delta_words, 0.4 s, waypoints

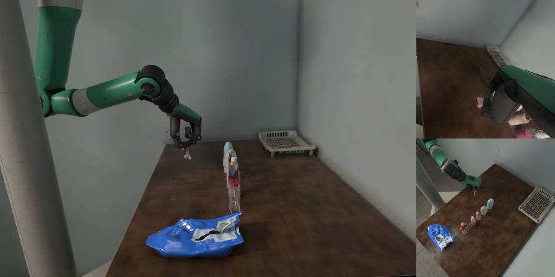R -83 286 916, 0 100 0, 76 0 65, 0, tips 24 46 134, 28 63 135, 9 56 78. Camera 385, -1 27 96, 100 5 0

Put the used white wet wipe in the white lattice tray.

R right 13 up 11 away 15 tipaway 1 cw 1t501505497i501494496m500501500
